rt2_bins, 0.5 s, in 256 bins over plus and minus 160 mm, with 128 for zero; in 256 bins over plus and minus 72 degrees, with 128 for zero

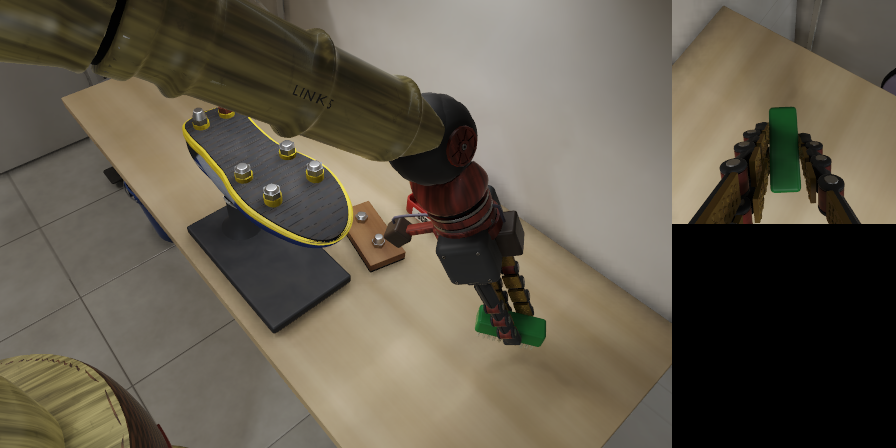R 614 -252 87, 28 -37 -88, -79 -61 0, 27. Camera 255 -394 632, 39 54 -75, 81 -59 -1

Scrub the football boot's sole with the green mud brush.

0 130 129 97 128 127 119 219
